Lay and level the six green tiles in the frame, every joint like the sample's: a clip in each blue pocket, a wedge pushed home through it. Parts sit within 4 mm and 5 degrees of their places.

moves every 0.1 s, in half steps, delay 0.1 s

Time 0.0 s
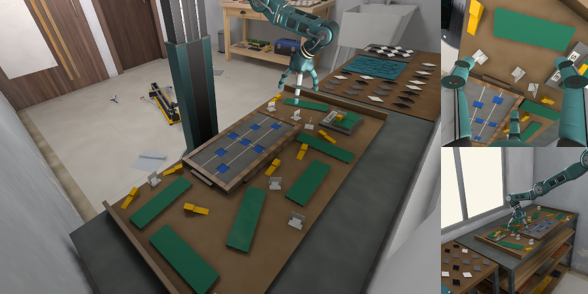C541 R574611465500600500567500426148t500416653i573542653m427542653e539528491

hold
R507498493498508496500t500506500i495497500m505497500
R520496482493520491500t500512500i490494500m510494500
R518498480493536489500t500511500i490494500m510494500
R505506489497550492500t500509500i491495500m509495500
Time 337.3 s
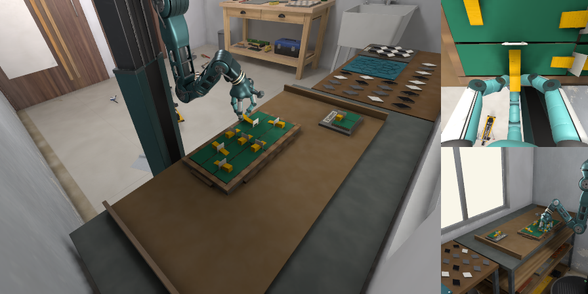C541 R516627450501600499404501474017t500483652i516509652m487508652e457610479

R500500500i487491493
Ri487491493
R504502498i487491493
R507502493i487491493
R509500491i487491493
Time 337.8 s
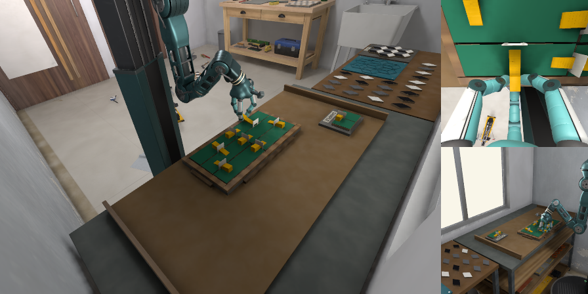C541 R516627450502600499404501474017t500483652i516509652m487508652e457610479

R509500491i487491493
R509500491i487491493
R509500491i487491493
R509500491i487491493
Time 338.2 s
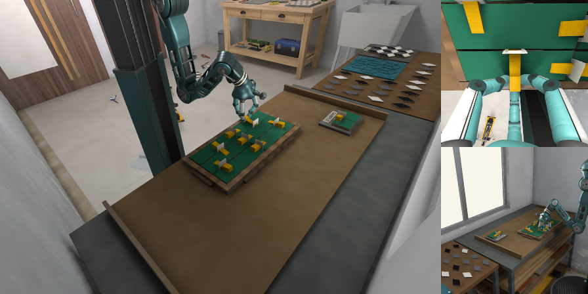C541 R518627448502600499404501474017t500483652i516509652m487508652e459609478

R507502493i487491493m511493494
R507502493i488490493
R509502491i488490493
R509502491i488490493
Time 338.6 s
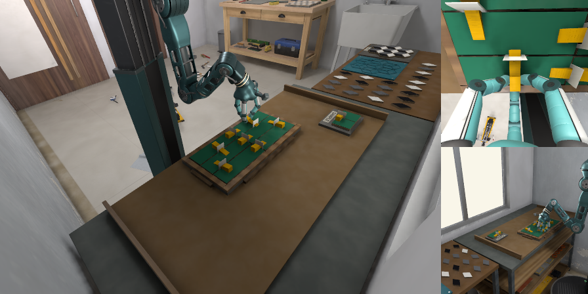C541 R519628447502600499404501474017t500483652i516510652m487508652e460609477

R509502491i488490493m511493494
R509502491i488490493
R509502491i488490493
R509502491i488490493m511493494
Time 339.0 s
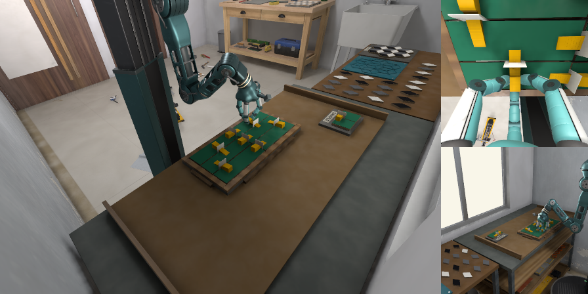C541 R521628445502600499404501474017t500483652i516509652m487508652e462609475

R509500491i488490493m511493494
R509500491i488490493m511493494
R509500491i488490493m511493494
R509500491i488490493m511493494
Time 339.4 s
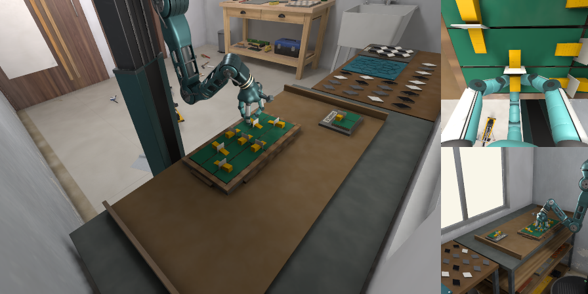C541 R523628443502600499404501474017t500483652i516509652m487508652e463609474

R509500491i488490493m511493494
R509500493i488490493m511493494
Ri488490493m511493494
Ri488490493m512493494
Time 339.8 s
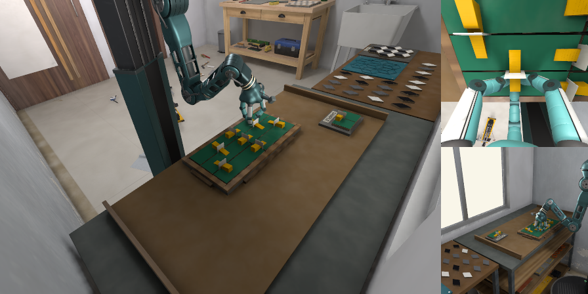C541 R524628442501600499404501474017t500483652i516509652m487508652e465609473

Ri488490493
Ri488490493
Ri488490493
Ri488490493
Ri488490493
Ri488490493
R498500500t500515492i482487488m517489489
R494500505t500522488i474482481m525485482
R491500509t500523487i474482480m526485481
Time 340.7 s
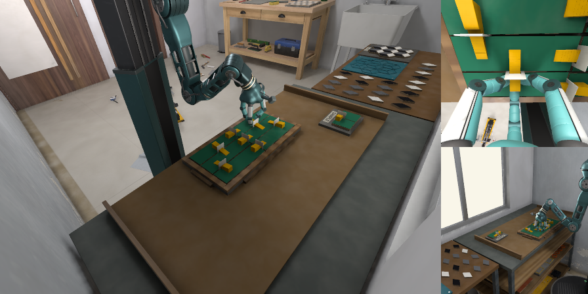C541 R525628442502600499404501474016t500484652i516509652m487507652e465609472

Ri474482481m525485482
Ri474482480m524485482
Ri474482480
Ri474482480
Ri474482481
R498498502i474482481
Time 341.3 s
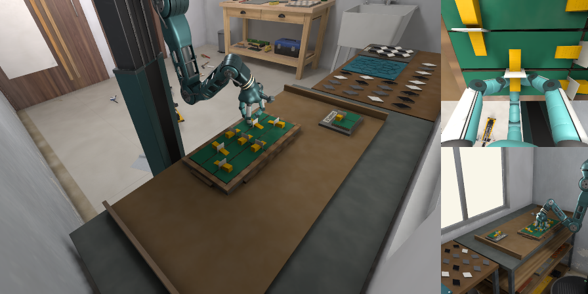C541 R523629443502600499404501474015t500484652i516509651m488507651e464609473

Ri474482481
Ri474482481
Ri474482481m524485483
Ri474482481
Ri474482481
R496498504i474481481
R489498511i474481481
R484498518i474481481
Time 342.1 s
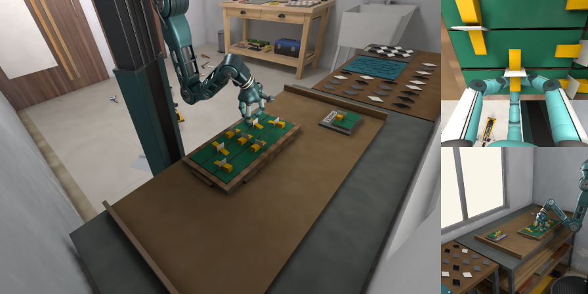C541 R523628443502600499404501474015t500484652i516509651m488507651e464609474

R480496520i474481481
R483496516t501522487i474481481
R491498509t501522487i474481481
Rt501522487i474481481
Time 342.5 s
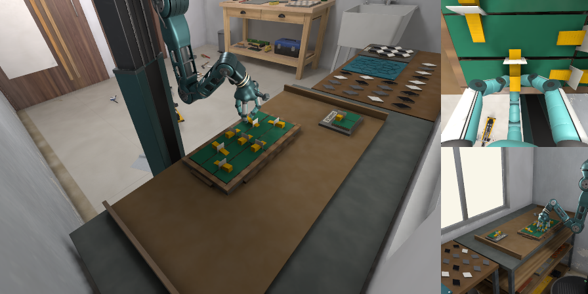C541 R520628447502600499404501474015t500484652i516509651m488507651e461609476

Rt501522487i474481481
Rt501522487i474481481
Rt501522487i474481481
R504500496t501522487i474481481
R507500493t501522487i474481481
R509500491t501522487i475481481
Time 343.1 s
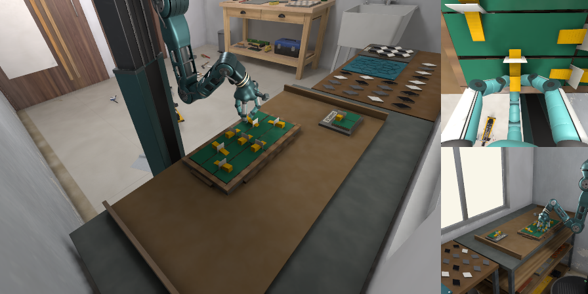C541 R520628447501600499404501474015t500484652i516509651m488507651e461609476

R509502491t501522487i475481481
R509502491t501522487i475481481
R509500491t501522487i475481481
R511500491t501522487i474481481
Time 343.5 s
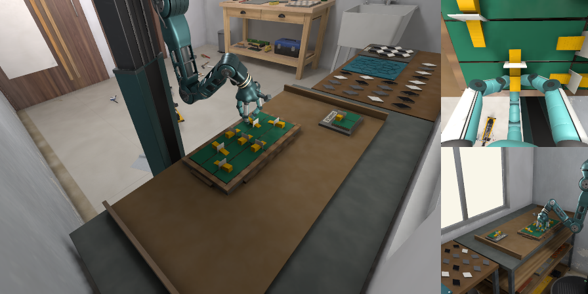C541 R521628445501600499404501474015t500484652i516509651m488507651e462609475

R511500491t501522487i474481481
R509500491t501522487i474481481m524486483
R509500491t501522487i474481480
R507500491t501522487i474481480
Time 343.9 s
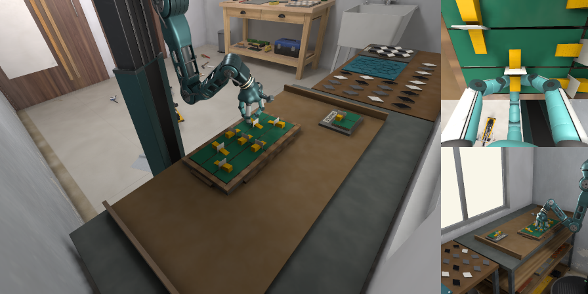C541 R523628443501600499404501474015t500484652i516509651m488507651e464609474

Rt501522487i474480480
Rt501522487i475480480
R502498500t501522487i475480480
Rt501522487i475480480
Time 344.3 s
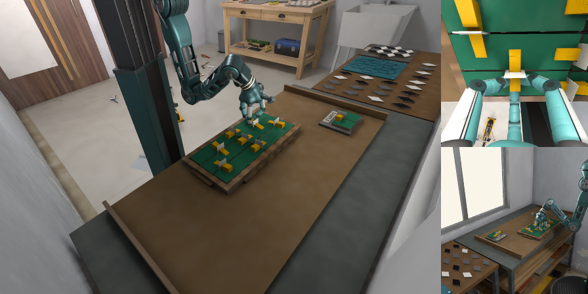C541 R524629442501600499404501474015t500484652i516509651m488507651e465609473

R498498502t501522487i474480480
R494498505t501522487i474480480
R493500507t501522487i474480481
Rt501522487i475480481
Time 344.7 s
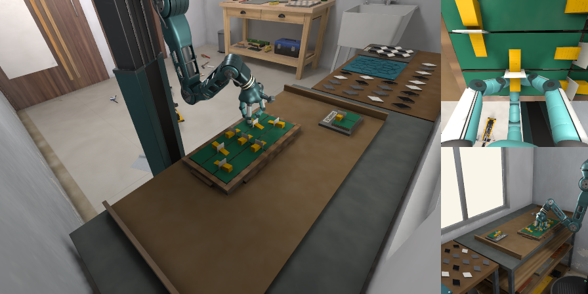C541 R524628443502600499404501474015t500484652i516509651m488507651e464609473

Rt501522487i474480481m523486484
Rt501522487i474480480m523486484
Rt501522487i474480480m523486484
Rt500512494i486489492m512492493
Rt500499500i499500500m501500500
Ri501500500m499500500
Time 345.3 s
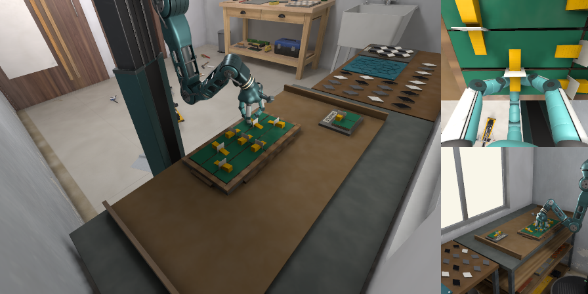C541 R523629443502600499404501474015t500484652i516509651m488507651e464609474

Rt500499500i501501500m499501500
Rt500499499i501501499m499501499
Rt500498499i502501499m498501499
Rt500491500i508504500m491505500
Rt500486501i512507501m486508501
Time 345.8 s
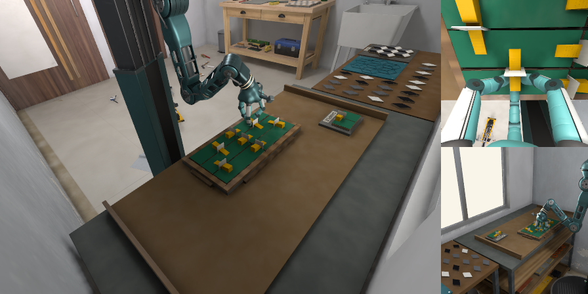C541 R523628443502600499404501474022t500481652i519511652m486508651e464609474

Rt500486501i511506501m486508501
Ri506503500
Ri502501500
hold
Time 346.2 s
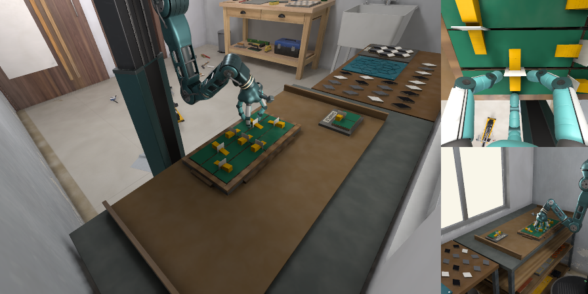C541 R523628443502600499404501474052t500466653i530517652m471517652e464609474

R500498500
hold
R500494500
R500488500
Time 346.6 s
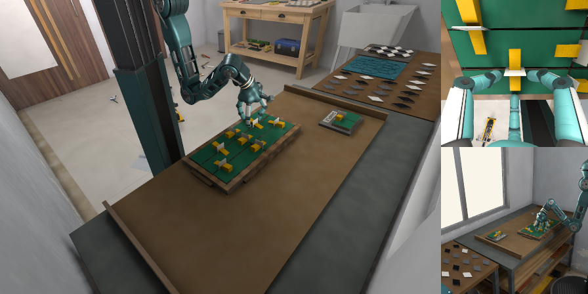C541 R523628443502600499404501474054t500465653i530518652m470517652e464609474

R500482500
R500478500
R500470500
R502458500
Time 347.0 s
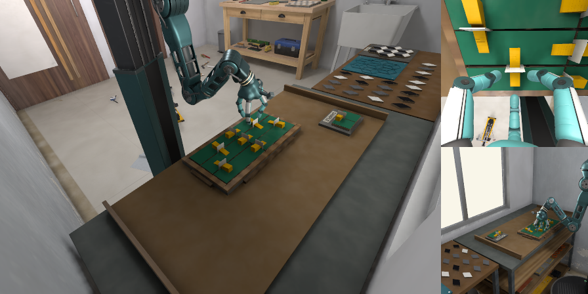C541 R523624443502600499404501474054t500465653i530518652m470517652e465609472

R507450485493504495500
R515446462483510488500
R521446444476514480500
R525448439476514478500
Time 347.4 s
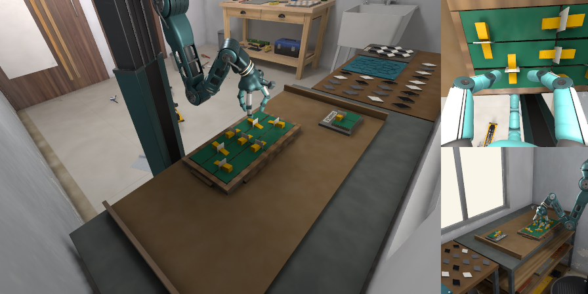C541 R525614438507599491403505478054t500465653i530518652m470517652e470607468

R521456444478512480500
R516466456482510484500
R511478471489506489500
hold
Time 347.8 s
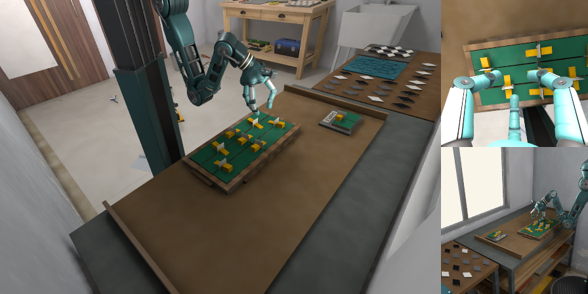C541 R530606427519595477402516484054t500465653i530518652m470517652e472606465

R502498498498500498500
hold
hold
hold
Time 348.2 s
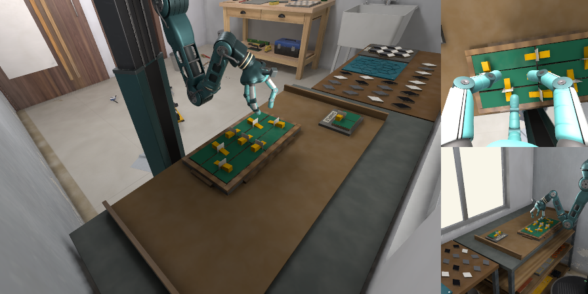C541 R530605426520595475403517484054t500465653i530518652m470517652e472606465

hold
hold
hold
hold
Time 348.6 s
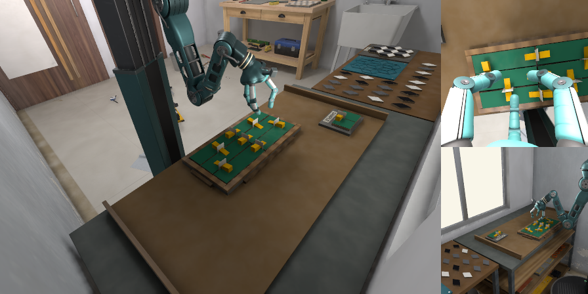C541 R530605426520595475403517484054t500465653i530518652m470517652e472606465

hold
hold
hold
hold
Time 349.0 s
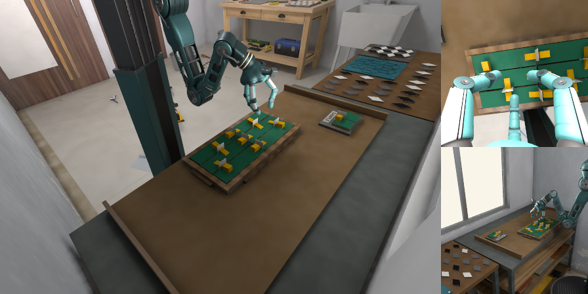C541 R530605426520595475403517484054t500465653i530518652m470517652e472606465

done
